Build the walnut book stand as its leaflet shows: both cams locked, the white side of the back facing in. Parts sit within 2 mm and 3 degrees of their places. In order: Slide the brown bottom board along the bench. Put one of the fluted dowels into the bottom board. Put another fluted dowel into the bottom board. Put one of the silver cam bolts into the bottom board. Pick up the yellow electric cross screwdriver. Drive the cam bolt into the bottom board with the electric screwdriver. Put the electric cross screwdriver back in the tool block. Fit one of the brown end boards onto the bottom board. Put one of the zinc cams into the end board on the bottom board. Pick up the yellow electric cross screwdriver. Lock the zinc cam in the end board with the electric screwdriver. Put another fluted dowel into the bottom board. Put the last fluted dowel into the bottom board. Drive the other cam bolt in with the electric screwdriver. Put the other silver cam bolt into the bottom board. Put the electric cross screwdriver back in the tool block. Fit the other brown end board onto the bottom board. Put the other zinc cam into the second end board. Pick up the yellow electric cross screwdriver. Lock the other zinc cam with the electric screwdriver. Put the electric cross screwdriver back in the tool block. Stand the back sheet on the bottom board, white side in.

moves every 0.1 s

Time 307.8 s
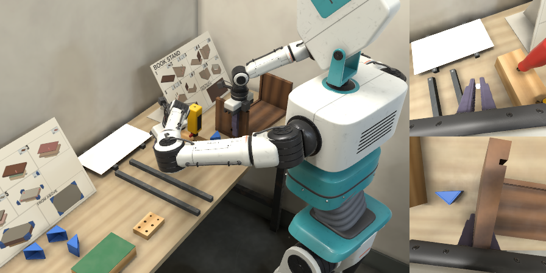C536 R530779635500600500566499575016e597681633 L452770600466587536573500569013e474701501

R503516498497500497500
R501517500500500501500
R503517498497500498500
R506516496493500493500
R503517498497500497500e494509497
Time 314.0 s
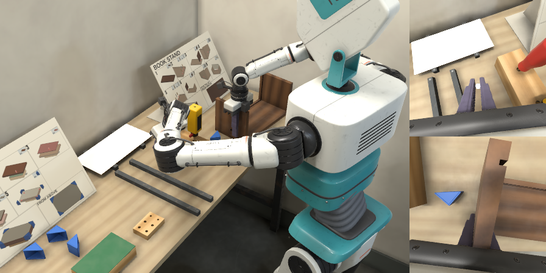C536 R530780635500600501566499575016e598681633 L452771600466587536573500569013e474700501

R508516494491500491500
R504516498496500497500e496508498
R501517501501500502500
R504517498497500497500
R507516495492500493500
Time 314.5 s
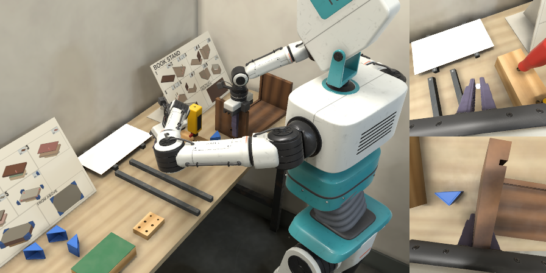C536 R530780635500600500566499575016e597681633 L452770599466587536573500569013e474700501

R504517498497500497500
R501517501501499502500
R504517498497500498500
R507517495492500492500
R504517498497500497500e496509498
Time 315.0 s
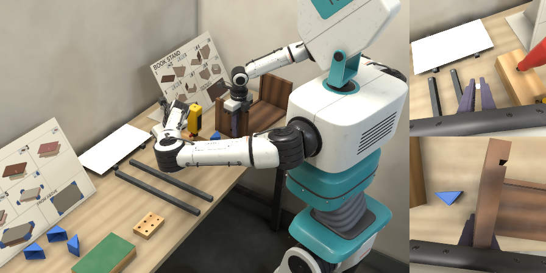C536 R530780635501600500566500575016e597682633 L453770599466587536573500569013e474700501

R501517501501500502500e502501501
R504517498497500498500e496511499
R507517495492500492500e490519493
R504518498496499497500e496511498
R500518501502499503500
